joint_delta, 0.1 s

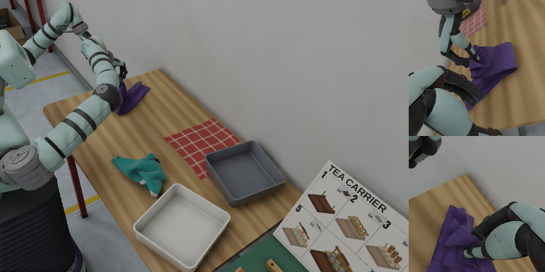R joints 126 18 -77 67 100 -98 104, 610 137 930, -1 -1 -100, 100 7 -1, 3, tips 12 36 106, 17 52 106, 3 51 106. L joints 72 62 -5 93 138 -126 21, 571 274 962, 0 0 -100, -44 90 0, 45, tips 13 -10 105, 18 -68 105, 3 -68 105. Torso joints 99. Base. Camera 50 -988 1784, 51 52 -68, 77 -63 10

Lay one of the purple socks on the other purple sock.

R460480506429422576400497t502517494i500491497m501493497 L499501501501501500500499t499500500i500500500 B500500500
